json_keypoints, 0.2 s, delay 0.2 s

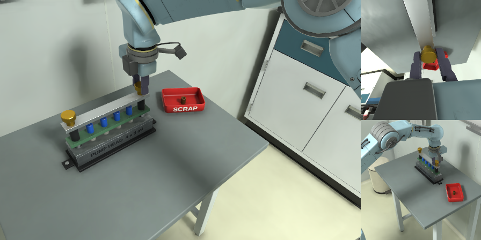R 711 53 148, 0 0 -100, 100 -6 0, 28. Camera 297 335 527, 50 -52 -69, -65 -75 8
{"arm": {"points": [710.9, 52.7, 267.7, 687.0, 53.9, 147.7, 735.2, 51.2, 147.8]}}

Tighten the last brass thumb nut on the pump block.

{"arm": {"points": [716.5, 62.8, 267.7, 705.0, 78.2, 147.6, 728.3, 47.2, 147.7]}}
